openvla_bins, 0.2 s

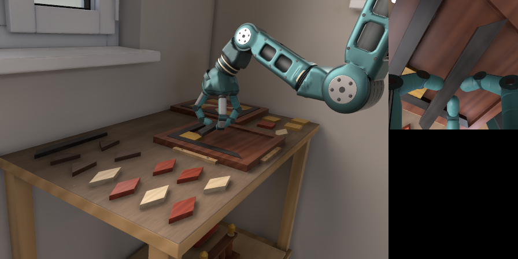R 63 -3 901, -4 96 28, 89 16 -42, 26, tips 0 -24 136, 17 10 136, -18 10 136. Base. Camera 308, 8 -95 -30

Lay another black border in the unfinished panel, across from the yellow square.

165 139 112 126 136 128 20 128 128 128 128 128 128 128 128 128 128 128 128
